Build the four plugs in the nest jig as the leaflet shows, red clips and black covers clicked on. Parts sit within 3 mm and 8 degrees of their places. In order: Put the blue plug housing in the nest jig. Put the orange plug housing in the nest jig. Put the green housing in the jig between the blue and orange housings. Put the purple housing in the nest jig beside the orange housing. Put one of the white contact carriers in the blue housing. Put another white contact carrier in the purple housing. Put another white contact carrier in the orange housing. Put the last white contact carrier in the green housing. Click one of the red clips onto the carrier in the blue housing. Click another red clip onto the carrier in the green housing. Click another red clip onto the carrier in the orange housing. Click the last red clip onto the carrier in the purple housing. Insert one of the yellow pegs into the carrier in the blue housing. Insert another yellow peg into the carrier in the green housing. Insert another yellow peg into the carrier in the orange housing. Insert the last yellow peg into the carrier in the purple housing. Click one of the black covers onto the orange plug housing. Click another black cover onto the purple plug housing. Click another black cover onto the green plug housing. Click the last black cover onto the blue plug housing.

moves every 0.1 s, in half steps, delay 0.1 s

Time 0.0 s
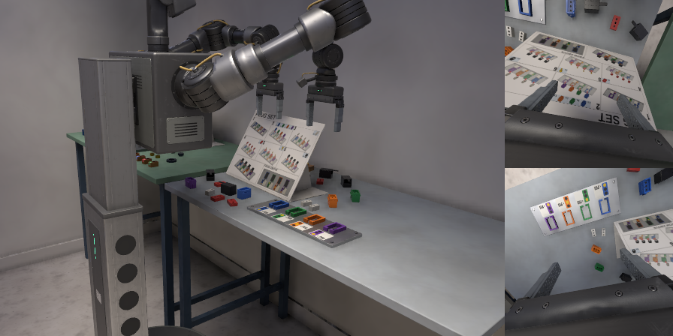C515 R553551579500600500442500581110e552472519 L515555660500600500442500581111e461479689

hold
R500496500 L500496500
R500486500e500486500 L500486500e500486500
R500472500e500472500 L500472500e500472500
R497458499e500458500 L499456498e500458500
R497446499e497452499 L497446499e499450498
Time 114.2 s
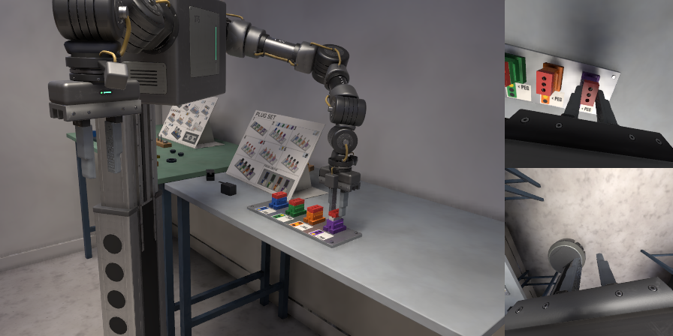C515 R444538395500600501435500424029e389446408 L560606538501600500564500423026e557503588

L497506499
L498510501
L500510500
L501510502
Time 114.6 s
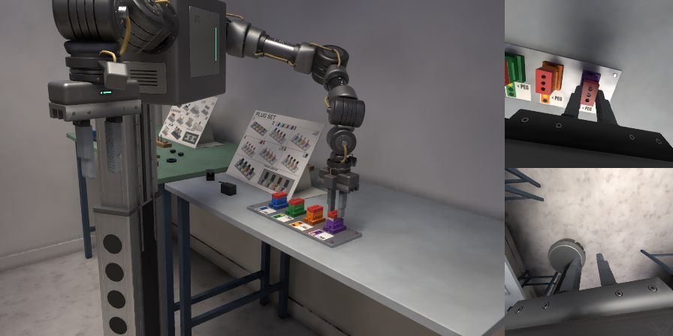C515 R444538395500600501435500424029e389446408 L560607537501600500563500422026e557504588

L500510500
L501508502
L500506500
hold
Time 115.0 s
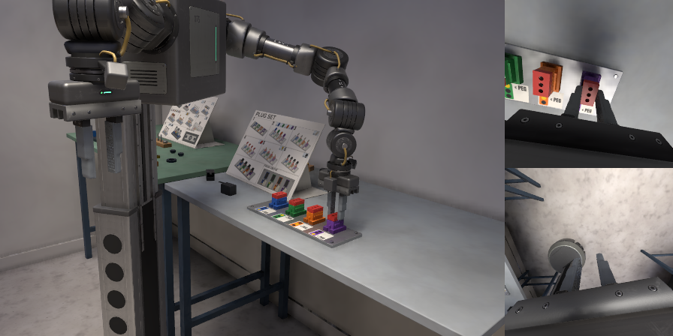C515 R444538395500600501435500424029e389446408 L560609537501600500563500422026e557505587

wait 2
L500510500
L501516502
L499518503
L499520503
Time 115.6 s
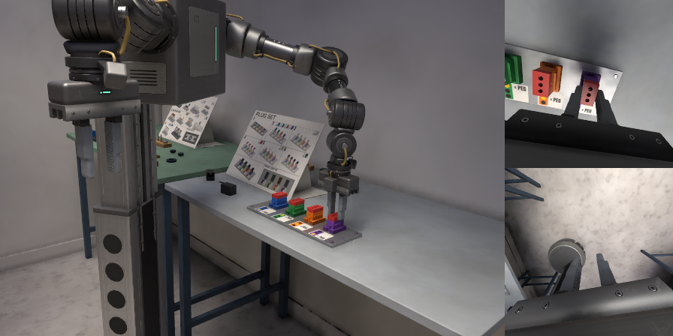C515 R444538395500600501435500424029e389446408 L560609537501600500563500422026e557505587

L501512502
L501506502
L501500502
L501496502
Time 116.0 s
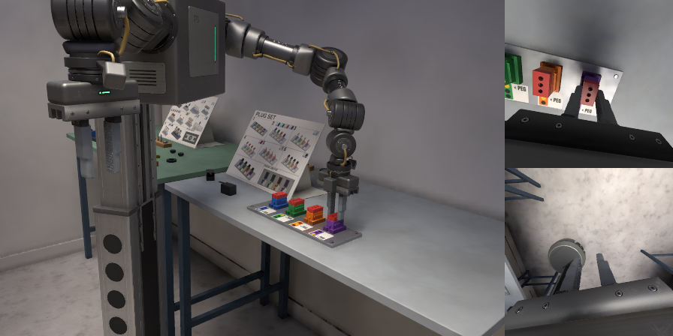C515 R444538395500600501435501424029e389446408 L560609537501600500563500422026e557505587

L501498502500500500500
L501502502
hold
hold
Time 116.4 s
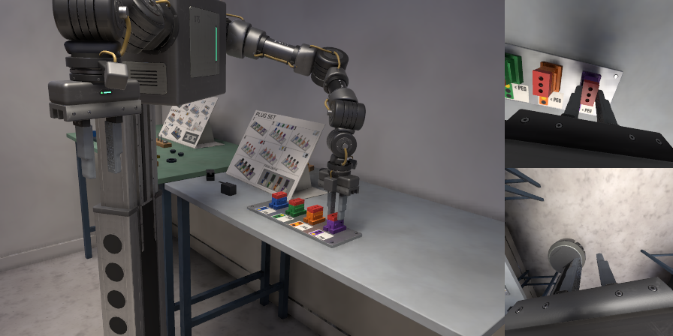C515 R444538395500600501435500424029e389446408 L560609537500600500563500422026e557505588

hold
L500502500500500500513
hold
hold
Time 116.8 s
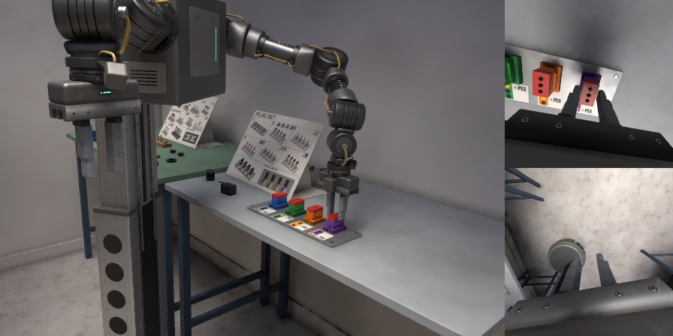C515 R444538395500600501435500424029e389446408 L560609537500600500563500422038e557505587

hold
L501496502
L502478504
L504456512500498500494
L516438544500494500500
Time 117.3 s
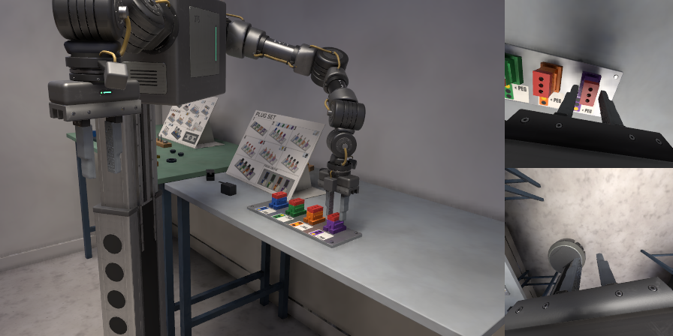C515 R444538395500600501435500424029e389446408 L560608537500600500563500422039e557505588

L529434582500488500500e525444588
L541440618501484502500e523444614
L546450632501482502500e514452623
L547460638501480502500e504462629
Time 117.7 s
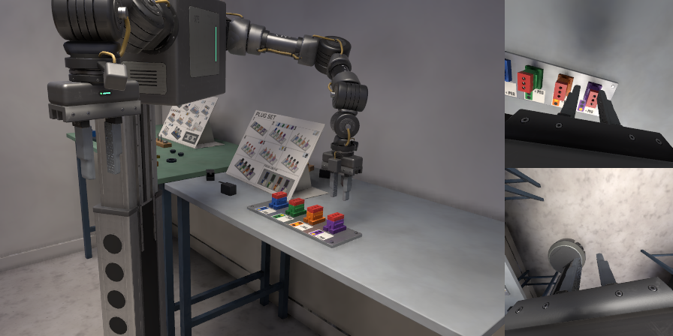C515 R444539395500600501435501424029e389446408 L565596550501600500568500427033e561495602

L549464639500478500500e494464632
L548466642500476500500e487466626
L548468640500476500500
L548470640501474502500
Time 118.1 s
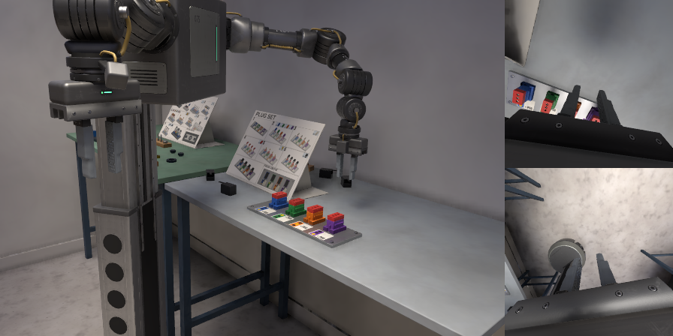C515 R444538395500600501435501424029e389446408 L574589577500600500578500437033e561488627

L548472642501474502500
L549476643500472500500
L543484644500472500500e464482586
L532492645500470500500
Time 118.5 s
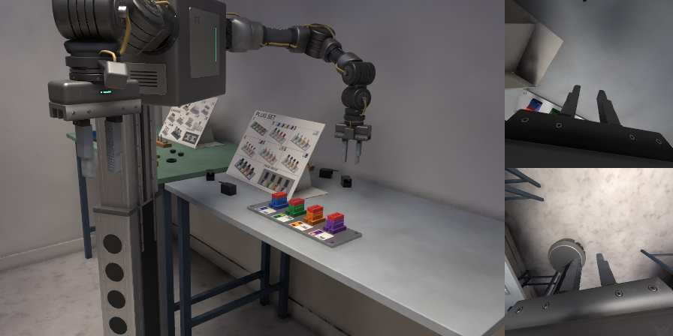C515 R444538395500600501435500424029e389447409 L583583604500600500587500451033e555484648

L519500646500470500500
L499512647500470500500
L485518645502472499500
L469524644502472499500
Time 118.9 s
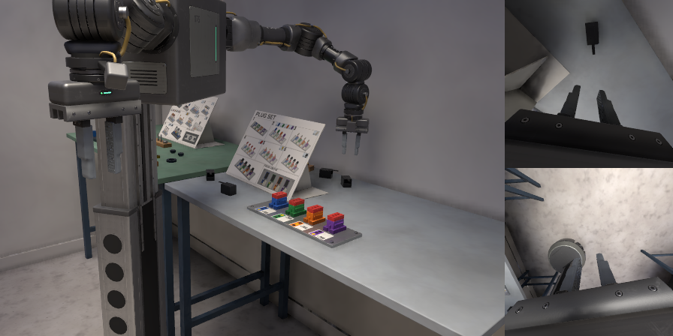C515 R444538395500600501435501424029e389446408 L588583632500600500595500470033e546483664

L462526644500472500500e437510573
L452528642500472500500e437508569
L449530641500474500500
L446530639500476500500
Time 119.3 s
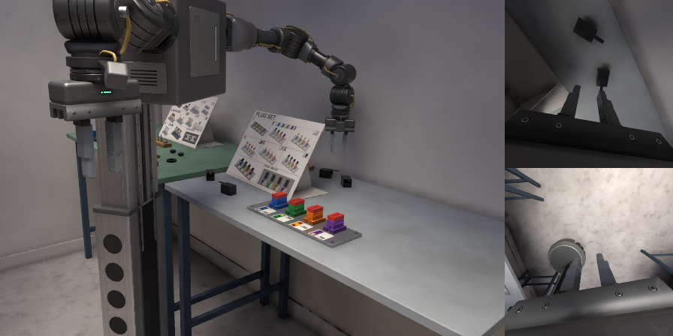C515 R444538395500600501435500424029e389446408 L581588659499600500599500488033e534485678

L446530639500476500500
L446532636500478500500
L451536631502480499500
L454542620502484499500
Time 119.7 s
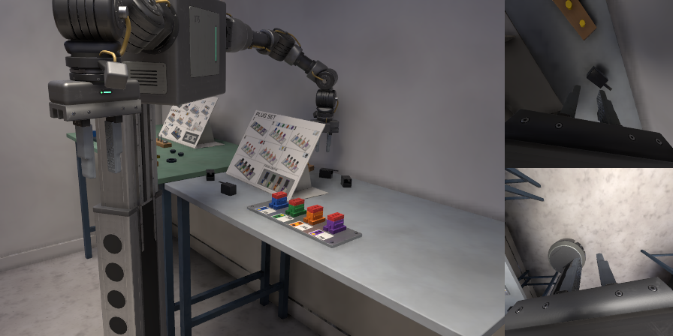C515 R444538395500600501435500424029e389446408 L571594686499600499600501504033e522487688

L460546606502486499500
L468548582500488500500
L478546557500492500500
L486540534
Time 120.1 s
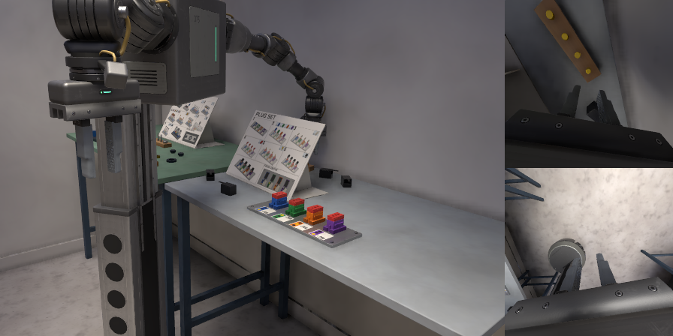C515 R444538395500600501435500424029e389446408 L563603707499600499599501514033e519492689

L493530517502498499500
L497518508
L499508503
hold
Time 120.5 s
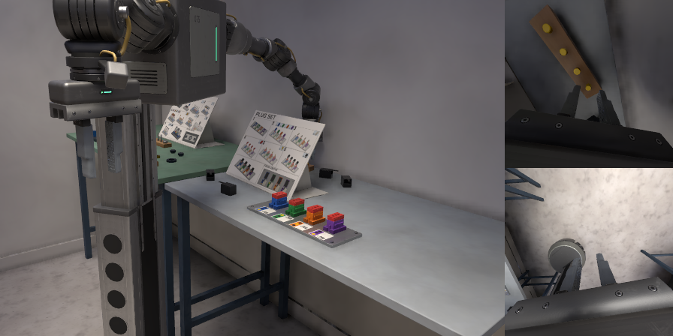C515 R444538395500600501435500424029e389446408 L562609712500600500599500516033e520497688

hold
hold
L499510498
L499518498
L499526498
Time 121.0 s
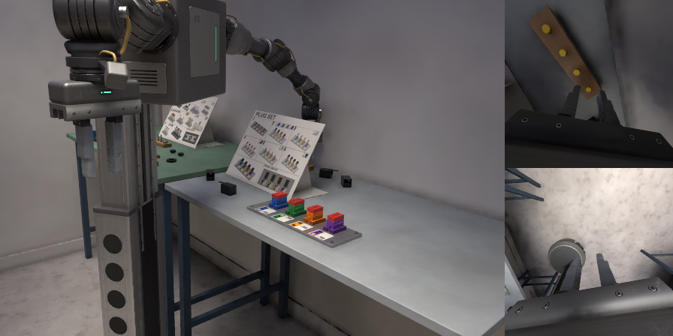C515 R444538395500600501435500424029e389446408 L561610712500600500599500516033e520498688

L500526500
L500520500
L498512501500500500468
hold
